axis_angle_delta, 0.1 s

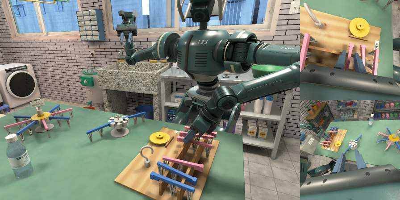R 310 -289 391, 56 56 -61, 71 -71 0, 30. L 409 208 72, 18 -50 -85, -95 -33 0, 26. Base. Camera 896 559 462, -61 -70 -37, -74 67 -4

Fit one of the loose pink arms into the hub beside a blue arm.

right position: 0.0 0.0 0.0
left position: 0.0 0.0 0.0; gripper: 0.0
base: 0.0 0.0 0.0
